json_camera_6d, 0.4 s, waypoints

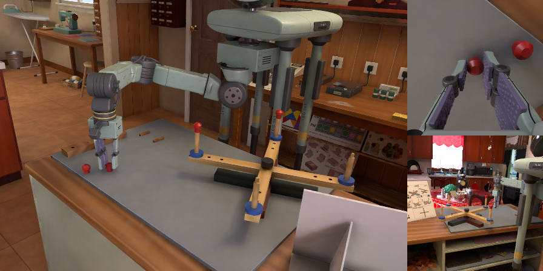R -293 82 1040, -4 91 41, -99 -10 14, 23. Base. Camera 556, 4 -91 -41
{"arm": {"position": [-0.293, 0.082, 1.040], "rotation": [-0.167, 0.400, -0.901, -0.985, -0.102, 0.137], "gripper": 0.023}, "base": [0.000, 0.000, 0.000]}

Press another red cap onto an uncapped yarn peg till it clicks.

{"arm": {"position": [-0.266, 0.057, 1.011], "rotation": [-0.167, 0.400, -0.901, -0.985, -0.103, 0.136], "gripper": 0.000}, "base": [0.000, 0.000, 0.000]}
